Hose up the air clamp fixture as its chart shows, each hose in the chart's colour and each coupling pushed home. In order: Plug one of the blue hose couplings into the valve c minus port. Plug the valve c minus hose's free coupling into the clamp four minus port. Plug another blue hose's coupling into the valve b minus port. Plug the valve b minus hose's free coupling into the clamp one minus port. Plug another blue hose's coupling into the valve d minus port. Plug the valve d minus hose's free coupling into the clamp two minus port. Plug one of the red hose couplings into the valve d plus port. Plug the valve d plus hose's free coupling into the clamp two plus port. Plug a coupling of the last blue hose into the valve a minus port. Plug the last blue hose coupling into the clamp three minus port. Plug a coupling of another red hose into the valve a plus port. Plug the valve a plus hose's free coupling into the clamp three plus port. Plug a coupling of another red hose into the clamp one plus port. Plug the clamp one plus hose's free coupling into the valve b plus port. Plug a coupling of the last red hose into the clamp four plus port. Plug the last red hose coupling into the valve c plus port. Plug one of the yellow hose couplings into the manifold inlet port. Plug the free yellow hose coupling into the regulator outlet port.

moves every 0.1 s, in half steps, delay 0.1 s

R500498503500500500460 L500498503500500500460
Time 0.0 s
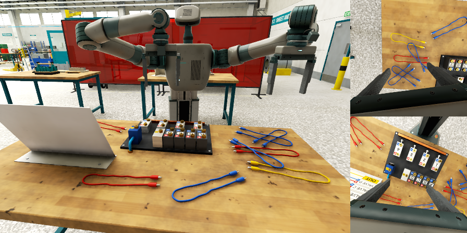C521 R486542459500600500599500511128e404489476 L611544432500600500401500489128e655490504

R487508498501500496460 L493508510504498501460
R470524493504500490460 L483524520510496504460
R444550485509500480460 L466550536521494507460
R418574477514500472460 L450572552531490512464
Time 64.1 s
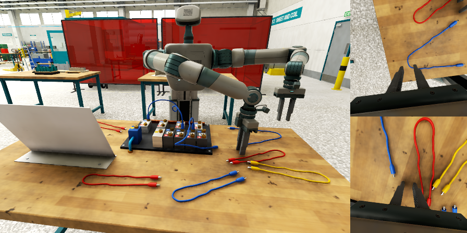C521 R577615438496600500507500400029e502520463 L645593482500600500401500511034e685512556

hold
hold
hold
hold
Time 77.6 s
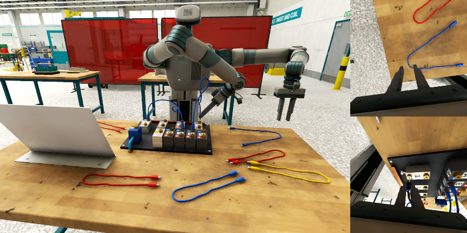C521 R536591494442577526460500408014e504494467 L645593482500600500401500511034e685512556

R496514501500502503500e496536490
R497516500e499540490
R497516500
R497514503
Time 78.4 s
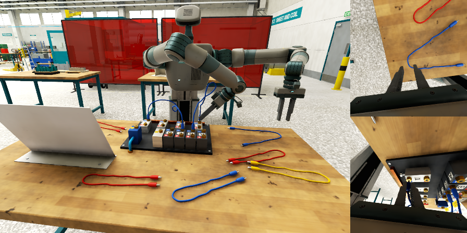C521 R536595494440576526459499409014e503501465 L645593482500600500401500511034e685512556

hold
hold
hold
R499508501
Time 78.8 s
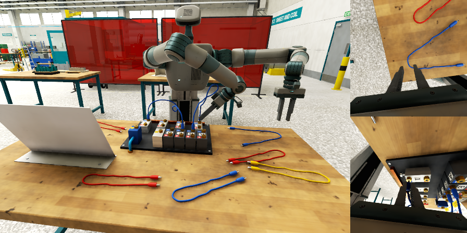C521 R536595494440576526459499409014e503501465 L645593482500600500401500511034e685512556

R499512501
R499520501
R499522501
R499526501
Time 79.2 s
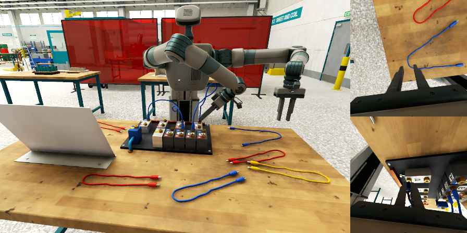C521 R536596494440575527459499409014e504502465 L645593482500600500401500511034e685512556

R499528501
hold
hold
hold
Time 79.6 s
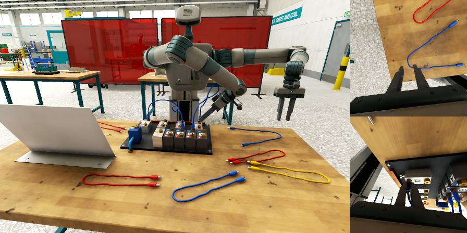C521 R536598495439574527459499409014e505504465 L645593483500600500401500511034e685512556

hold
hold
hold
R499510501
R499500501499500493510
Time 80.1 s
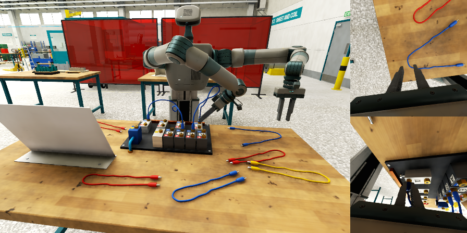C521 R536598495439574527459499409014e505504465 L645593483500600500401500511034e685512556

R499498501499500493509
hold
hold
R499494501
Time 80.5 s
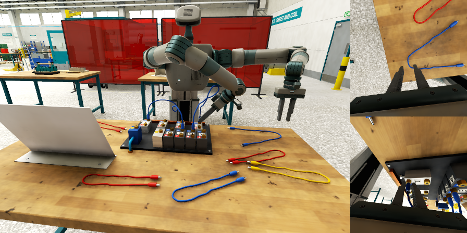C521 R536598494441576527459500409023e503503465 L645593482500600500401500511034e685513556

R507488499
R517476494
R530460493
R541444493
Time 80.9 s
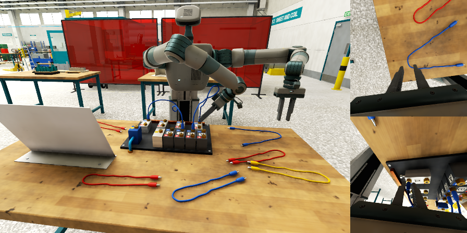C521 R537596494441576527459500409023e504502465 L645593482500600500401500511034e685512556

R552430499
R559422503
R562418506
R562420509500500500504
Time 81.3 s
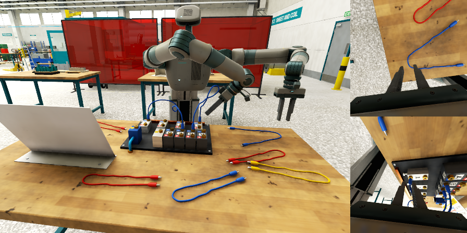C521 R546585493441576527459500409023e508497468 L645593482500600500401500511034e685512556

R555430508
R544444507
R525464506
hold
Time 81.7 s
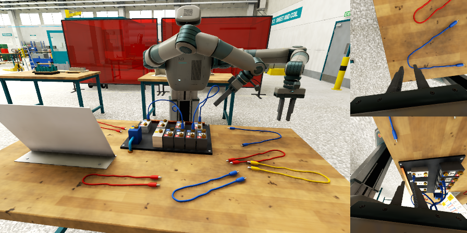C521 R556573494441576527459500409027e515493473 L645593482500600500401500511034e685512556

hold
hold
B501500499
B506500489
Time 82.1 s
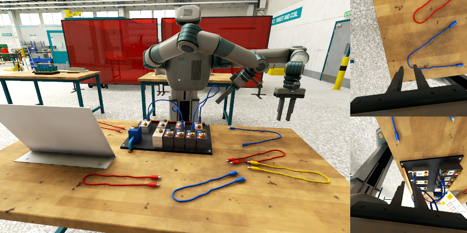C521 R558571494441576527459500409027e516492474 L645593482500600500401500511034e685512556

B515499472
R496502496500500500500 B524498456
B529497446
B530497444
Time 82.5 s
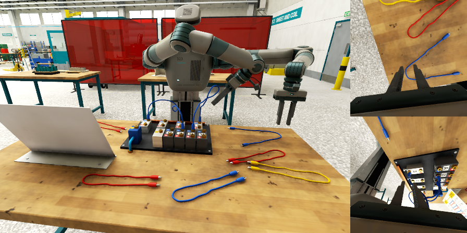C521 R549571484444576532451500413027e508492469 L634593463500600499402500521034e683512537

B526498452
B518499467
B508499485
hold
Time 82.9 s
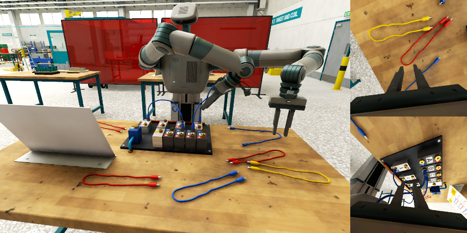C521 R535571469449576539440500420027e492492460 L618593439500600500406500533034e674512504

hold
R497498500
hold
hold
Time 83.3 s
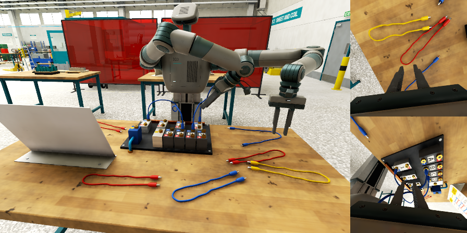C521 R536571471448576539440500420027e491492461 L618593440500600500406500533034e674513503

hold
hold
hold
hold
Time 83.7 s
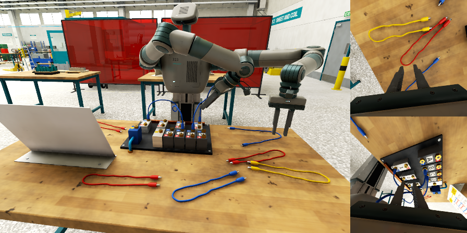C521 R536571470448576539440500420027e491492460 L618593440500600500406500533034e674512503

hold
hold
R484480501497502494508 L499498487499488504500
R472456500494502489500 L502498470496476510500
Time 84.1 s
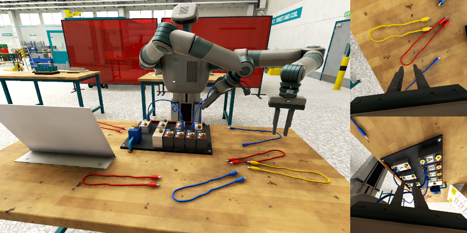C521 R536571470448576539440500420028e491492460 L618593440500600500406500533034e674512503

R449426497492504480500 L502498448496458518500
R435404494489504474500 L502500428496444524500
R422388492488506470500 L502502414497434528500
R414382492486506469500 L501502407497430531500
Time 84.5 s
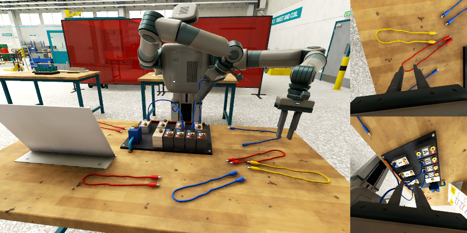C521 R527558469458584535439503421035e477482460 L619593430489599497401490508034e673513502

R404392491486508466500 L491504419500428534500
R393410491486508466500e316442538 L475504438503426537500e494504486
R377438489486508466500 L451506467507426538500
R364462488486506466500 L429506497508428540500
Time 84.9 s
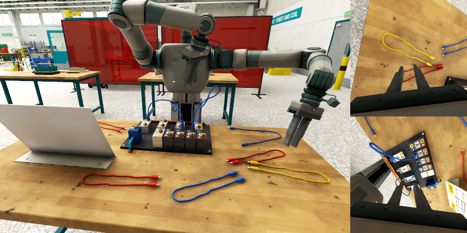C521 R511541467478593528436508423035e447468464 L616595417472596490411470466034e672514499

R354482486486506466500 L421506525512430541500
R350492485486506469500 L419506546517432543500
R349496486486506469500e303552587 L429502564519434545500
R350496485486506469500e312560603 L439502580524436547500
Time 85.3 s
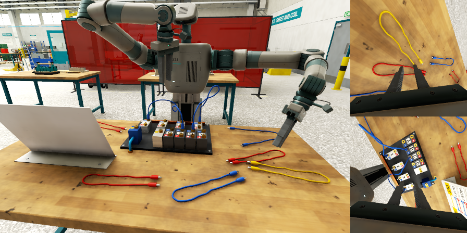C521 R486538464499598520436514425035e410469475 L603596420456588482442457431034e674516503

R349496486485508467500e322574616 L450500589526438547500
R349496486485508467500e338582626 L451498593528440548500
R347498485485506467500e358586632 L454498593532442550500
R347500485485506467500e379586636 L455498592534446551500
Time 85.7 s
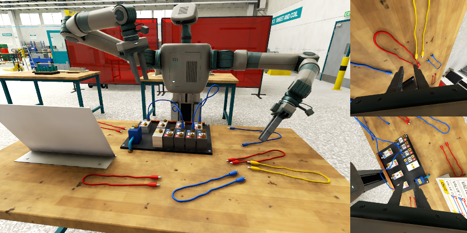C521 R460537461519598510436521426035e378481495 L595597435441577475485459410034e679521518

R350502485486506469500 L460502587538448553500
R353510485486508469500 L464504577538452550500
R364530485485506467500 L473512561536458546500
R377552486485506467500 L481516541531466540500
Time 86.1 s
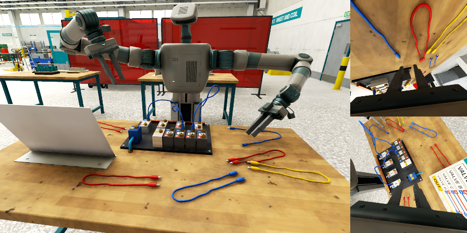C521 R435538458539592501438527426035e359496519 L588597449428563470524482405034e682524533

R391580489485506467500 L489524523522478528500
R403600489485508467500 L496526510514488517500
R412610491485508470500 L500524503
R419608492486508472500 L501520501503498503500
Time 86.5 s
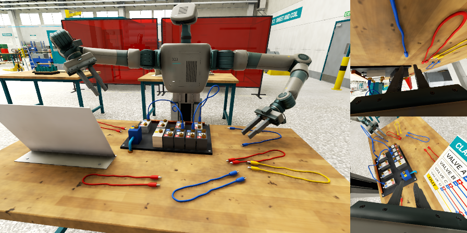C521 R416552456557582491442533426035e351511539 L586601453423555468538499407034e682525536

R434590495487506476500
R449570497489506483500
R470540498493504490500
R486518500
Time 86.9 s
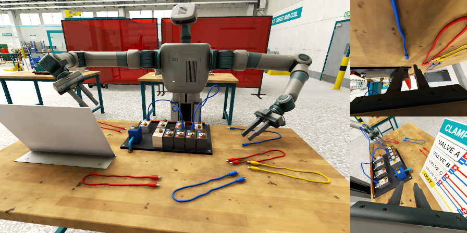C521 R405567455567572484444536425035e349518550 L586603453423555468538500408034e682525534

hold
hold
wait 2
R501498501
R504498501
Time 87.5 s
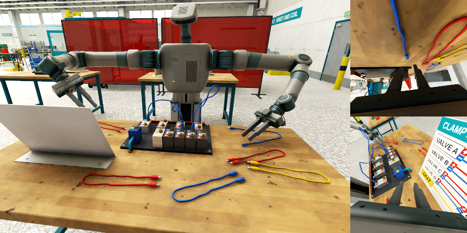C521 R404569455568571483444536425035e349519551 L586604453423555468538500408034e682525534

hold
hold
hold
hold
L500512503e500496483
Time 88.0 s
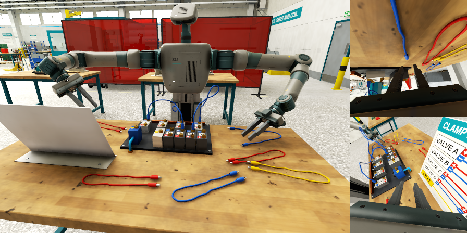C521 R404569455568571483444536425035e349519551 L586604453423555468538500408034e682525534

L500526503e499496476
L501542504e496500467
L500546503e495502466
L500540503
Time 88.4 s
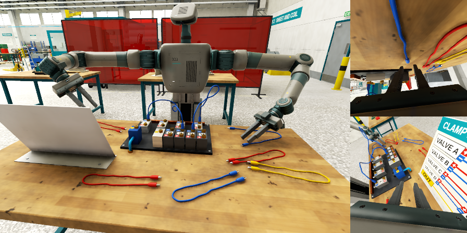C521 R404569455568571483444536425035e349519551 L586608453422555468538500407034e681524532

L500530503
L503518503
hold
L501502501
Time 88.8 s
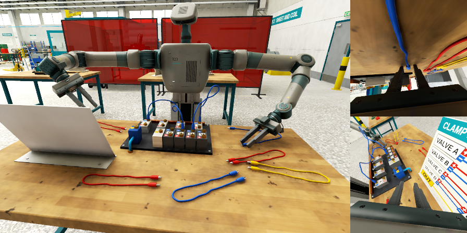C521 R404569455568571483444536425035e349519551 L586613453423555468538500408034e681525527

L499500501500500500466
hold
hold
hold
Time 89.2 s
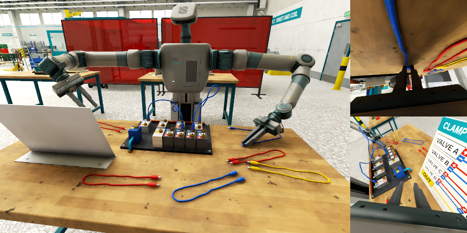C521 R404569455568571483444536425035e349519551 L586614453423555468538500408013e681525527

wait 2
L499484501
L499468501
L494442497501500496500
L493428496503500492500
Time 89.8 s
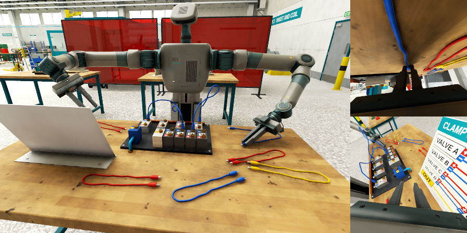C521 R404569455568571483444536425035e349519551 L586612453423555468538500408013e681525528

L485414490504502487500
L480410483506500483500
L476406476507500482500
L471394470509498477500
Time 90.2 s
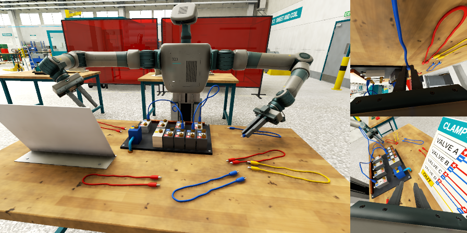C521 R404569455568571483444536425035e349519551 L584598451426560470537500407013e682523533

L464376463510498473500
L457362456512498472500
L452358454513500470500
L445364447513500470500
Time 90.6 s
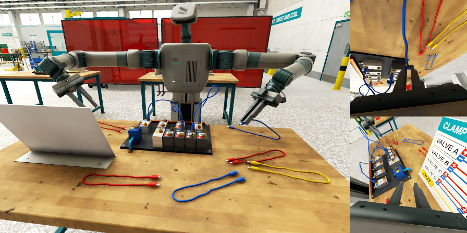C521 R404569455568572483444536425035e349519551 L578578445436573474538500407014e680521523

L435376440512500469500
L423390430510500470500
L412402419510500470500
L403412413510500470500
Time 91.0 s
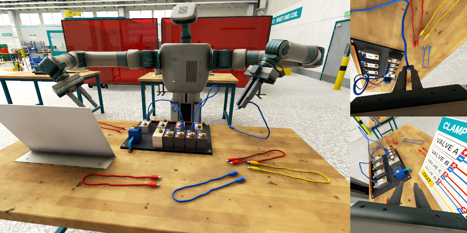C521 R404569455568572483444536425035e349519551 L567557435450584480537500407014e670512495

L399420411512500469500
L390432417512500469500
L383444427510500470500
L372466441509500469500
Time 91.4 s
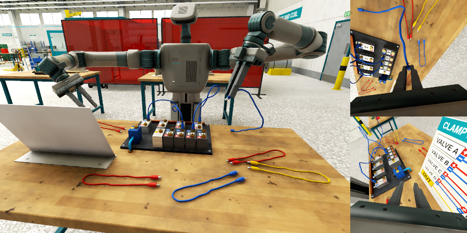C521 R404569454568572483444536425035e349519551 L550542419467593487537500407014e646497467

L362486454509500469500
L355502463509498469500
L350512470510500470500
L357532480509500472500
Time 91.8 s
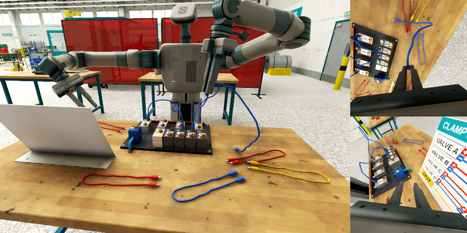C521 R404569455568572483444536425035e349519551 L526538410485599494537500407014e613487449

L370554490509500472500e301502466
L390582505509500472500
L408602520510500470500
L430612543510500470500
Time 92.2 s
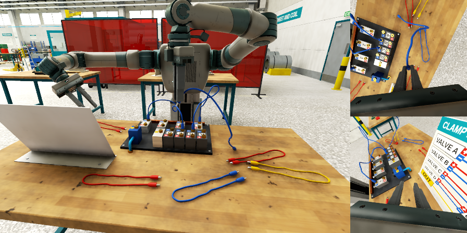C521 R404569455568571483444536425035e349519551 L502546408503600501537500407014e579486442

L451606567510500470500
L475586597512500472500
L498566626512502472500
L512554646513500470500
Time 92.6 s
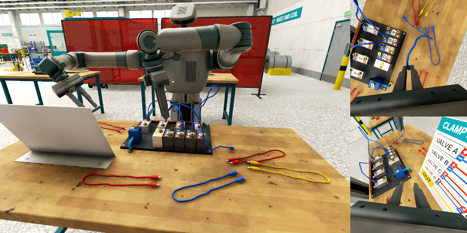C521 R404569454568571483444536425035e349519551 L492564418521598507537499407014e559494441

L519546656513500470500e456516504
L520544651513500470500e448504509
L520546643514500472500e445512509
L516550616513500473500e446526508
